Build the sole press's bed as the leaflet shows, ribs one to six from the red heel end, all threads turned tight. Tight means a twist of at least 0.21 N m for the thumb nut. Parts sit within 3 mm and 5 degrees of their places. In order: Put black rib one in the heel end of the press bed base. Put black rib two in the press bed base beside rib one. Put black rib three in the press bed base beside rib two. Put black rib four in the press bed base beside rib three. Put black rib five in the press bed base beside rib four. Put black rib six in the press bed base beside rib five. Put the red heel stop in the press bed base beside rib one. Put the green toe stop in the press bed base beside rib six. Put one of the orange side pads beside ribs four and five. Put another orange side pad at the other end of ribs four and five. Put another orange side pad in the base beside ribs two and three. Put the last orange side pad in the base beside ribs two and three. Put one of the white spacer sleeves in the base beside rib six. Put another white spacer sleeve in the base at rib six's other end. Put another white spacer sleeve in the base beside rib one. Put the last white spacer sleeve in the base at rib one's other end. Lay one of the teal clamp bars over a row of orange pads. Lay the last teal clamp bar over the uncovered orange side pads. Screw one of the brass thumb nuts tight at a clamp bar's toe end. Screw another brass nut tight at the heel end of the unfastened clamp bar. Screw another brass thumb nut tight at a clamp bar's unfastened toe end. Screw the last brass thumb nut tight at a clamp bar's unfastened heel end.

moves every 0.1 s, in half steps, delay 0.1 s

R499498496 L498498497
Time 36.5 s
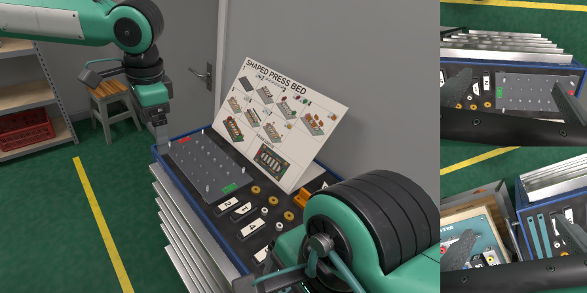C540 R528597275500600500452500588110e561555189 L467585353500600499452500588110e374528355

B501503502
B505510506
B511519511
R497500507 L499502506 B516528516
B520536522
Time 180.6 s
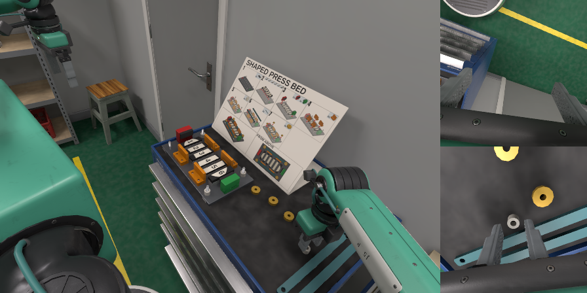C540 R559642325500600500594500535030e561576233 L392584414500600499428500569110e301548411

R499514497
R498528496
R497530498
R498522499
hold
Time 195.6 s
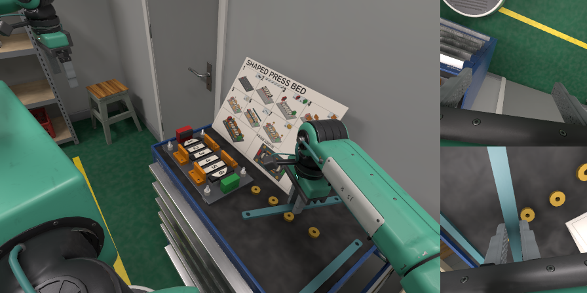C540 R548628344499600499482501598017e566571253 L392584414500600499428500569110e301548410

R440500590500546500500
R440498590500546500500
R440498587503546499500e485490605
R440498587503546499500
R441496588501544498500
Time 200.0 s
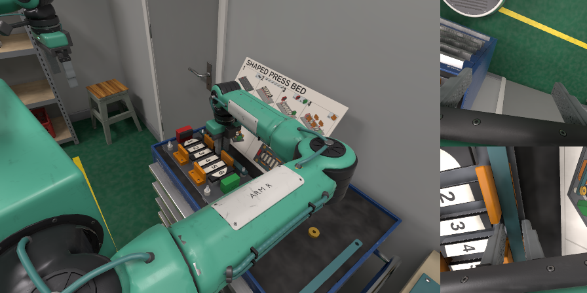C540 R506642410498600501582501558023e547578325 L391584414500600499428501569110e301548410

R504464493500498500500
R513446480500492500500
R523438462500484500500
R540452436500472500500e537468441
R553474413500462500500
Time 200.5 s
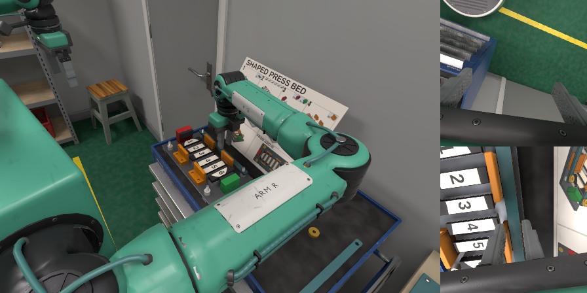C540 R508632406498600501578501563023e550572321 L391584414500600499428501569110e301548410

R560488406500458500500
R560496406500458500500
R559498407500458500500
R557500406497458501500
R557500406497458501500
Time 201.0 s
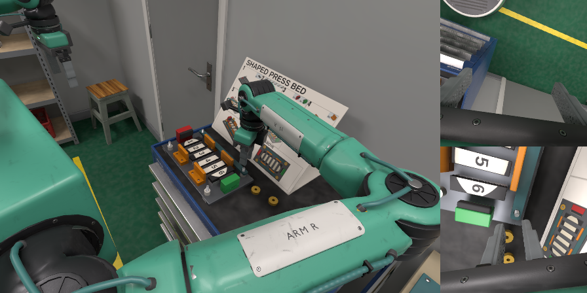C540 R524628381499600501548499588023e562570295 L391584414500600499428501569110e300548411

R559498404500458500500
R560498406500458500500
R560500406498458499500e507502399
R559500407498456499500e500498402
R559498407500456500500e494502400
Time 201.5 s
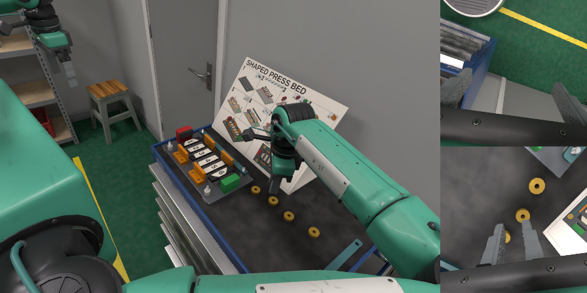C540 R541628355499600500509500600023e567572266 L392584414500600499428501569110e300548411

R557498406500458500500e489506401
R557498406500458500500e483506402
R557500406500458500500e478506404
R559498407500458500500e474504413
R555498414498460499500
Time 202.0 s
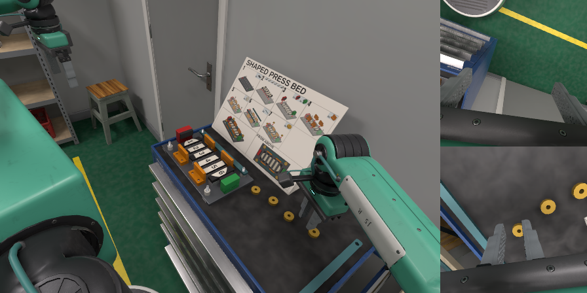C540 R557629330499600501468499595023e563573237 L392584414500600499428501569110e301548411

R545498424498464499500
R532498444500474500500
R520498466500486500500
R509498487498494499500
hold
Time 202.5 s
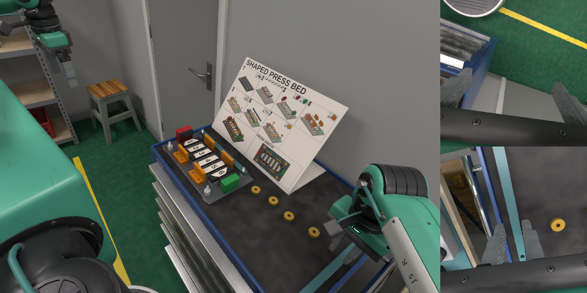C540 R569628312499600500443499582023e556574220 L392584414500600499428500569110e301548411

R498498499500500500500
hold
R497500498
R498508499
R500520500
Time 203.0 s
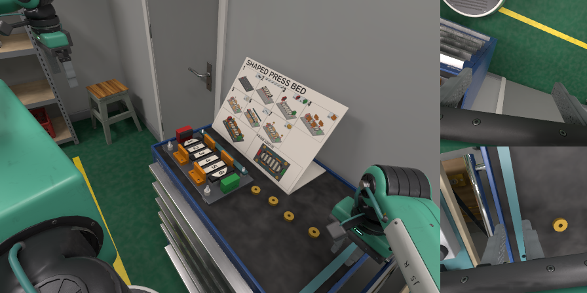C540 R569629312499600500442500582023e556574220 L392584414500600499428500569110e301548411

R498536499
R498548499
R498552499
R497552498
R497546498
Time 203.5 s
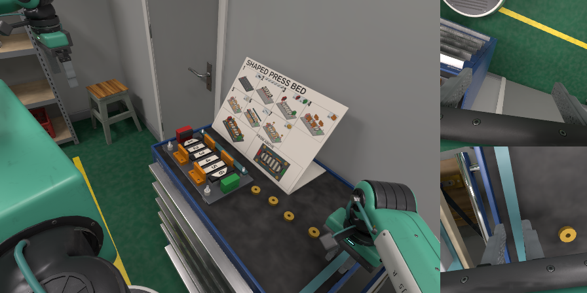C540 R569639312499600500442500582023e556577221 L392584414500600499428500569110e301548411

R498536499
R498524499
R498514499
hold
hold
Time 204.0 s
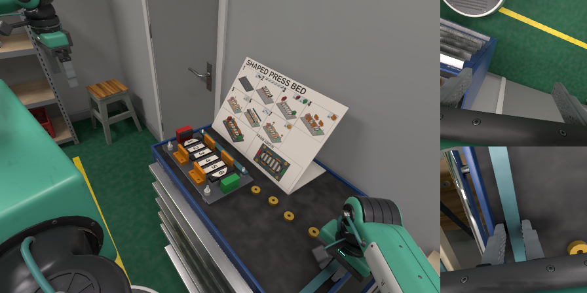C540 R569649312499600500442500582023e557579221 L392584414500600499428500569110e301548411

R499498497500498500485
hold
hold
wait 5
R497498501
hold
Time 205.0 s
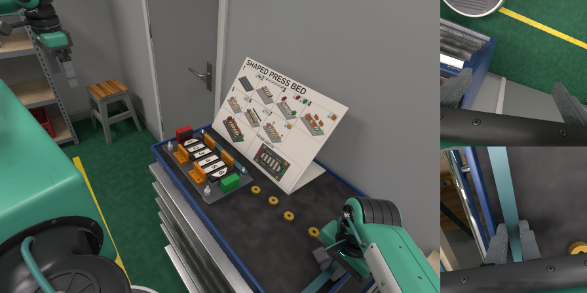C540 R569649312499600500442500581017e557579221 L392584414500600499428500569110e301548411

R497500501
hold
hold
R498484499
R496464502500502500500
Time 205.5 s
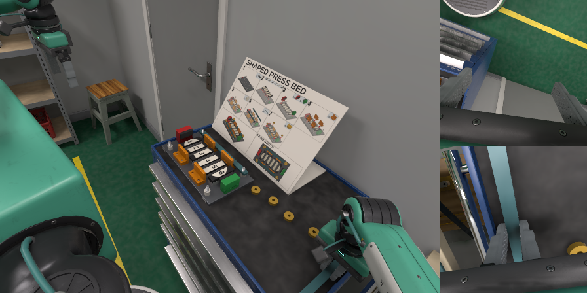C540 R569648312499600500442500581017e557579221 L392584414500600499428500569110e301548411

R487438508500506500500e504482505
R473418518500512500500e507478514
R455420535500520500500e512480532
R439438553500530500500e521482552
R426460564500536500500
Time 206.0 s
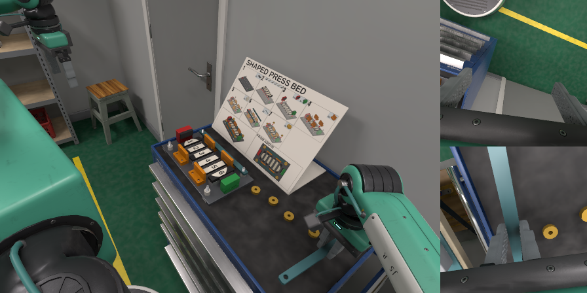C540 R561631318499600500452500588017e558575224 L392584414500600499428500569110e301548411

R420480567500538500500
R416492569500540500500
R416498569500542500500
R416498569500542500500e518488596
R416498569503540499500
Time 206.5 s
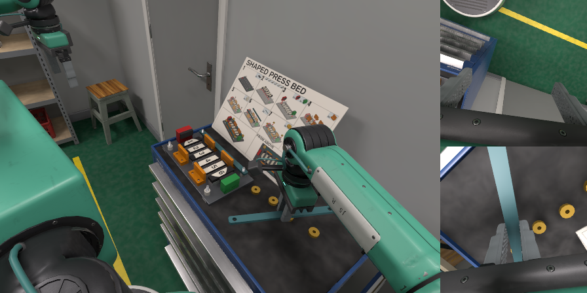C540 R539627338499600499489501599017e565572246 L392584414500600499428500569110e301548410

R416498569503542499500
R416498569500542500500
R418498570500542500500e494490614
R417498567500542500500e488488609
R417498567502540501500
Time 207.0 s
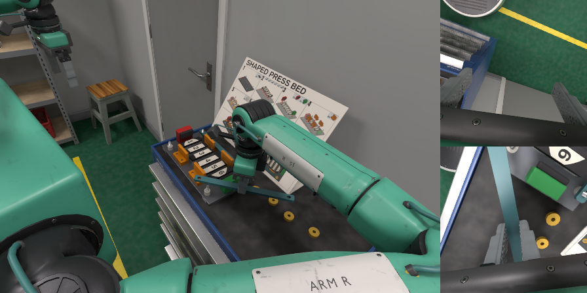C540 R516627357500600499528501596017e566570276 L392584414500600499428500569110e301548411

R417498567503540499500
R420496567501540498500
R418498566500542500500
R417502567502542501500e451494602
R421506565502540501500
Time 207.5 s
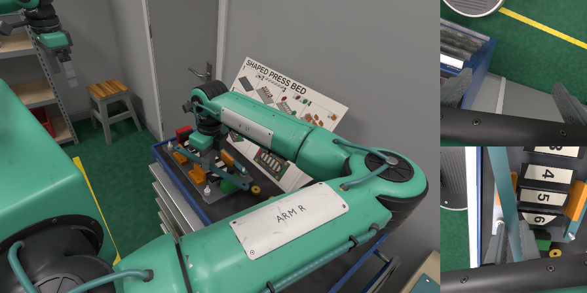C540 R493627377500600499563501577017e557568306 L391584414500600499428500569110e300548411

R428516558502536501500
R440528547501530498500
R465532527501518498500
R487526508502506501500
R499514497
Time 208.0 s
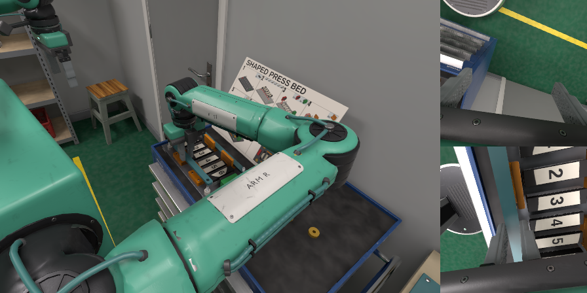C540 R478634390500600499581500558017e545570326 L391584415500600499428501569110e301548410

hold
hold
hold
hold
R501502498
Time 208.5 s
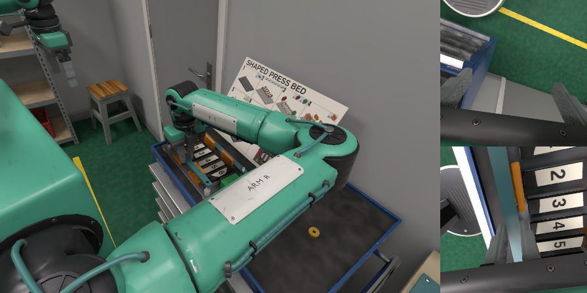C540 R478635390499600500581501558017e545572326 L391584414500600499428501569110e301548410

R501508496502502501500
R501510496
R501508496502500501500
R499508497
R499510497
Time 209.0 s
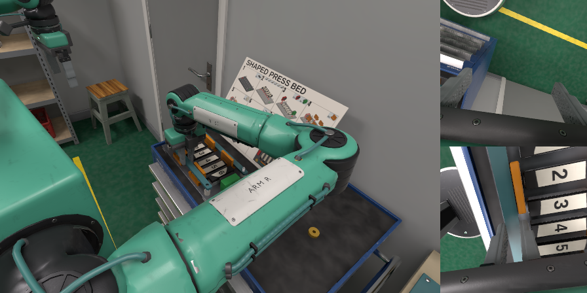C540 R478638390499600501582501558017e546573326 L391584414500600499428500569110e301548410

R499510497
R499510497
R499508497
R499508497
R501506498
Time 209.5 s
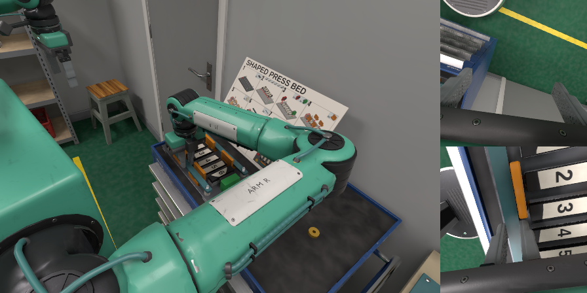C540 R478641390499600501582501558017e546575326 L391584414500600499428501569110e301548410

R501502498500500500510
R499500497500500500505
hold
hold
hold
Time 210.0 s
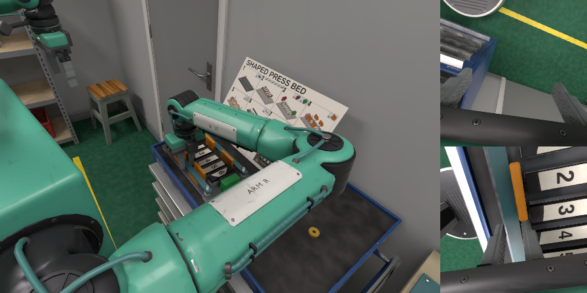C540 R478642390498600501582501558022e546576326 L391584414500600499428501569110e301548410

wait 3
R502498497
R503498495
hold
hold
R499496497
R499484497
R505468496500496500500
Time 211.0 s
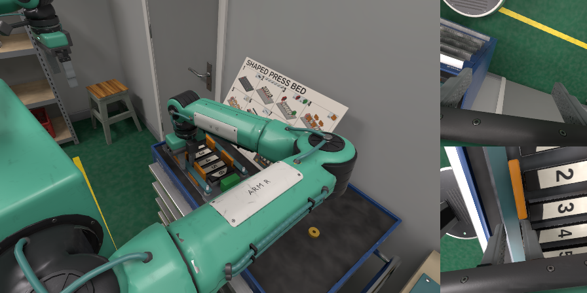C540 R478642390498600501582501558022e546576326 L391584414500600499428500569110e301548410

R524450489500482500500
R544442481500464500500
R571462473500442500500
R591486464500424500500
R598498461500418500500
